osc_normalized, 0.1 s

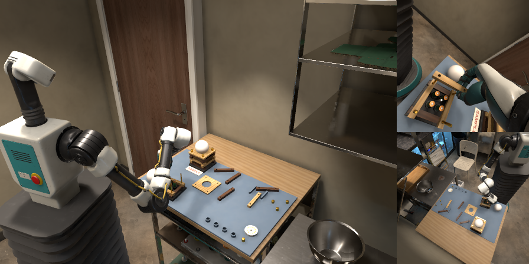R 416 -230 128, 0 0 -100, 24 97 0, 12, tips 15 33 124, 24 60 125, 7 60 125, -10 43 55, -22 42 51. Base. Camera -629 -852 983, 81 34 -48, 36 -93 -5

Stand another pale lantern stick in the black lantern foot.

[-0.006, -0.001, -0.017, 0.000, 0.000, 0.000, 1.00, 0.000, 0.000, 0.000, 0.000, 0.000, 0.000, 0.000, 0.000, 0.000, 0.000, 0.000, 0.000, 0.000, 0.000, 0.000, 0.000, 0.000, 0.000]
